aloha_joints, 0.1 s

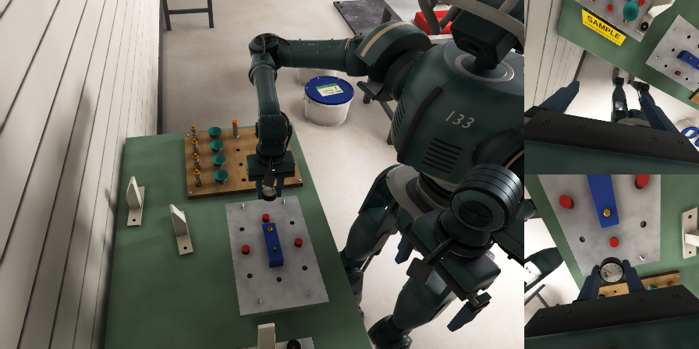R joints 74 51 -86 122 -104 88 -4, 368 -181 141, 0 -1 -100, 97 -26 0, 39. L joints 106 68 -77 129 -67 107 -115, 315 259 353, 0 0 -100, 0 -100 0, 110. Torso joints 487. Base. Camera 675 425 902, -30 -63 -72, -91 41 2
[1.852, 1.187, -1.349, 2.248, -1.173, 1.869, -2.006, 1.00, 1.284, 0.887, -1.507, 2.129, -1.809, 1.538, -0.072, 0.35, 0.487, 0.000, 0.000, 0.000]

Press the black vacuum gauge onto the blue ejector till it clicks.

[1.852, 1.188, -1.349, 2.248, -1.173, 1.869, -2.007, 1.00, 1.309, 0.720, -1.488, 2.040, -1.788, 1.581, -0.003, 0.28, 0.487, 0.000, 0.000, 0.000]
